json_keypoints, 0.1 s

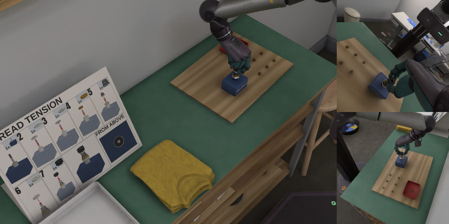R 549 20 112, 0 0 -100, -98 -20 0, 15, tips 15 30 124, 23 61 125, 6 60 126, -10 43 56, -22 42 51. Base. Camera -57 991 1186, 45 -46 -76, -72 -69 0
{"arm": {"points": [548.9, 19.7, 232.5, 566.3, 23.2, 112.5, 531.7, 16.0, 112.5], "thumb": [15.2, 30.4, 124.0], "index": [23.4, 61.1, 124.9], "middle": [5.9, 60.3, 125.8], "ring": [-10.1, 43.2, 55.7], "little": [-22.0, 41.9, 51.0]}, "base": [0.0, 0.0, 0.000]}

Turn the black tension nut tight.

{"arm": {"points": [549.2, 19.6, 232.9, 558.5, 15.5, 113.0, 539.8, 23.3, 112.9], "thumb": [15.9, 46.9, 118.7], "index": [22.2, 54.6, 122.9], "middle": [5.4, 52.7, 122.4], "ring": [-10.3, 43.5, 55.5], "little": [-21.3, 41.0, 51.6]}, "base": [0.1, 0.1, 0.000]}
